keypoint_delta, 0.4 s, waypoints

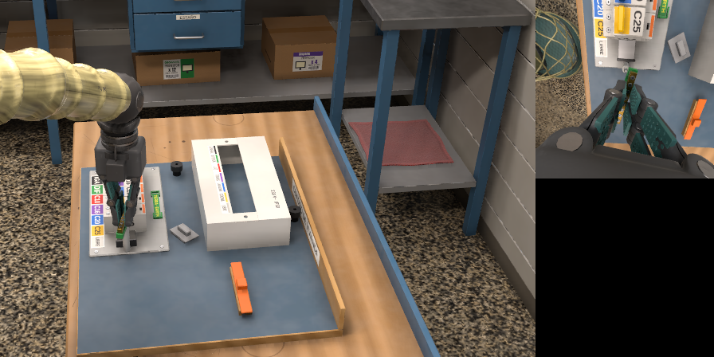R -227 908 1245, 0 100 -2, 100 0 -6, 8. Camera 1050, 2 55 83, 100 -4 0

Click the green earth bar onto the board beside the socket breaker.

R528518638510499500493499507
